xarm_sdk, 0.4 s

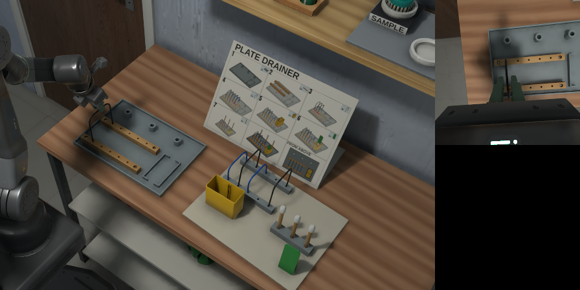R 470 71 155, 32 1 -95, 0 -100 -1, 14. Base. Camera -339 -870 1429, 54 33 -77, 56 -83 4
arm.set_servo_cartesian([470.1, 71.0, 154.7, -179.3, -18.9, -0.4])
arm.set_gripper_position(106)
base.move(0.0, 0.0, 0.0)

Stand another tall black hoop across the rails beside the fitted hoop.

arm.set_servo_cartesian([483.7, 20.4, 176.3, -179.3, -18.9, -0.4])
base.move(-0.1, 0.2, 0.0)
